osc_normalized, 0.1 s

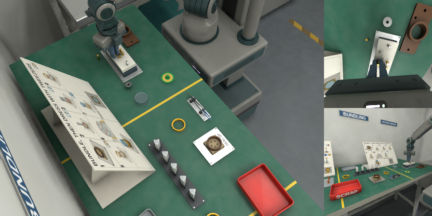R 448 -1 58, 0 0 -100, -95 -31 0, 7. Camera 697 757 980, -25 -44 -86, -83 56 -5

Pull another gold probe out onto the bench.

[0.000, 0.000, 0.030, 0.000, 0.000, 0.000, 0.89]
